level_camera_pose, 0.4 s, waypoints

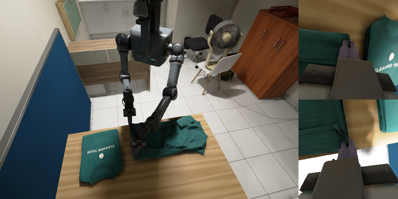R -146 989 632, 0 92 -39, -98 -8 -18, 4. L -94 990 378, -27 86 -44, -93 -35 -11, 5. Base. Camera 1838, 1 75 67, 100 -1 0
R464747408500592461402492482004 L476747344473586456407465489005 B500500500

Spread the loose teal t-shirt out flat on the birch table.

R458754406500594465402494482000 L471754343477589460405470487000
